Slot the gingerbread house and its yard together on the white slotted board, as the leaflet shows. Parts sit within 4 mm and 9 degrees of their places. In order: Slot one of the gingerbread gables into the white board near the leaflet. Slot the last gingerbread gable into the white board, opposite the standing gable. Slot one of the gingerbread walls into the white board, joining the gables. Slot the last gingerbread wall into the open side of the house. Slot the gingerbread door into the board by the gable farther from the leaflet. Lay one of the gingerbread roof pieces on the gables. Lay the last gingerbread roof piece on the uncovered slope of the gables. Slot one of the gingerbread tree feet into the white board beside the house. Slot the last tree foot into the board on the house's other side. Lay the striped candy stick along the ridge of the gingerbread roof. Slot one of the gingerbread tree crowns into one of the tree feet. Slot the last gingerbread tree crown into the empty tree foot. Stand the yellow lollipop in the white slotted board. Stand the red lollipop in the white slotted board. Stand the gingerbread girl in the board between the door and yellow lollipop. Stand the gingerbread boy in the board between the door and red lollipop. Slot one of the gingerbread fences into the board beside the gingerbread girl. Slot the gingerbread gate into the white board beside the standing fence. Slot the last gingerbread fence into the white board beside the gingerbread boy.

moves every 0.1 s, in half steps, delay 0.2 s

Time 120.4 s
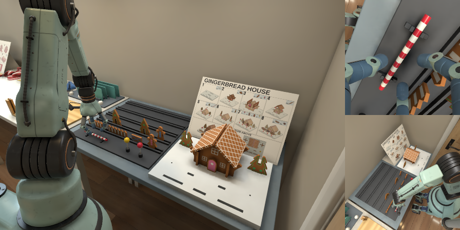C530 R410631445500600500550500587045t500470646i526515647m474515646e424502391

R502534499t500511500i489494500m510494500
R502530499t500513500i489493500m512493500
R500518500t500504499i496497498m505497498
Rt500508497i490494495m511494495
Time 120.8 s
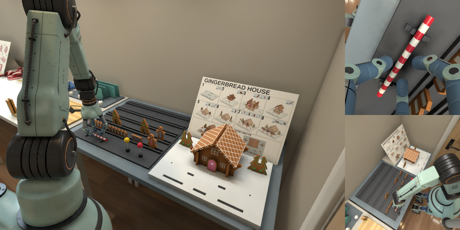C530 R410637445500600499550501587024t500480647i517510647m482510647e423505395

Rt500503499i496497498m504498498
Rt500509496i489494495m510494495
Rt500515493i485490491m514491491
Rt500517491i483489489m517489489
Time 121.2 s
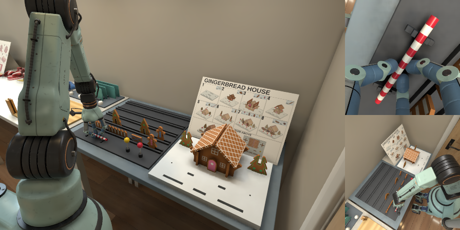C530 R410638445500600500550500587011t500484646i510507645m490507645e423505396

Rt500516492
hold
Rm512491492
hold
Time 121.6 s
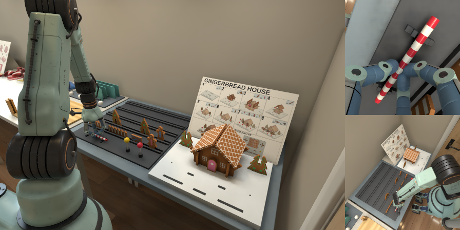C530 R410638445500600500550500587005t500486646i506506644m494505643e423505396

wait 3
R500498500
R500482500
R502468499
R508462497500502500500
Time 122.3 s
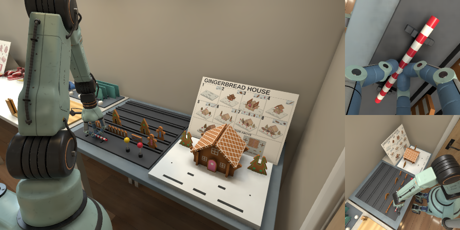C530 R410638445500600500550500587005t500486646i506506644m494505643e423505395

R519464495500506500500
R545462490500512500500
R570462481500518500500
R587460477500524500500
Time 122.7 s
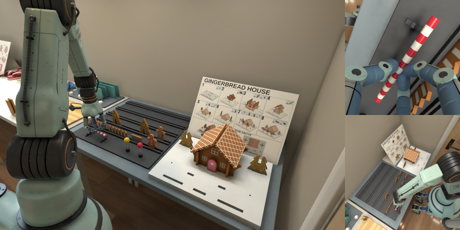C530 R413630444500600500553500585005t500486646i506506644m494505643e426500388

R595460474499528498500
R599462474499530498500
R601466474499532498500
R601468474499534498500
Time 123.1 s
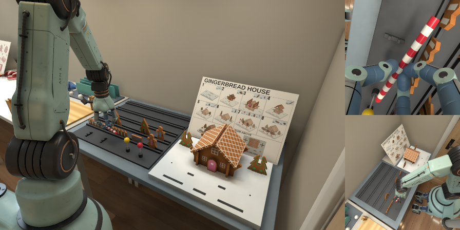C530 R432621439499600501567500574004t500486646i506506644m494505643e431496377

R600468472497536499500
R602468471497538499500
R602468471499538498500
R600470470499538498500
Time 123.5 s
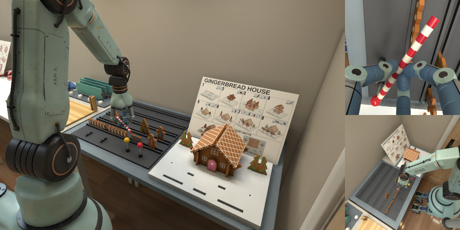C530 R454614433499600500584501554004t500486646i506506644m494505643e434494371

R598470471499538496500
R597472469499538496500
R598476466499538498500
R598480464497538499500
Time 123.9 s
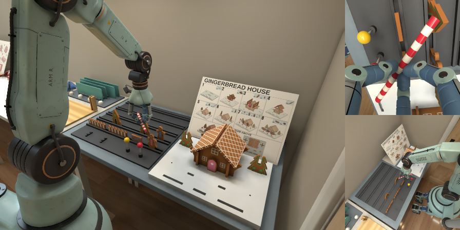C530 R476607427499600501596500529004t500486646i506506644m494505643e436494368

R600482463497538499500
R600484463499538498500
R604484464499538498500
R602484465499536498500
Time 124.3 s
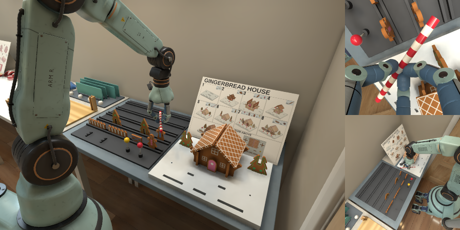C530 R497603419499600500600501501004t500486646i506506644m494505643e442495370

R605484466499536498500
R603484467497534499500
R603486468497532499500
R602488469499528498500
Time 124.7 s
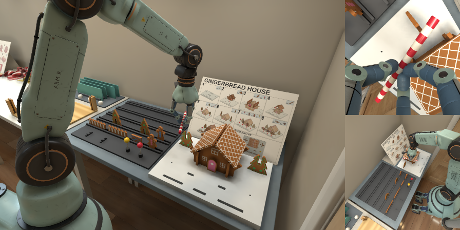C530 R519599411499600501596501474004t500486646i506506644m494505643e453499372

R600490470499526498500
R588494472499522498500
R571498478499516498500
R540500487499508498500
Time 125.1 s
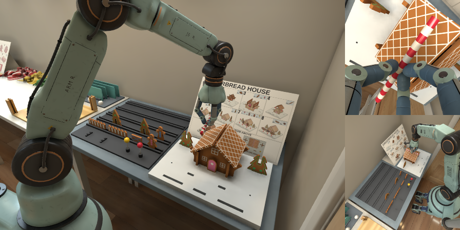C530 R541596405499600500589501454004t500486646i506506644m494505643e467506373

hold
hold
hold
hold
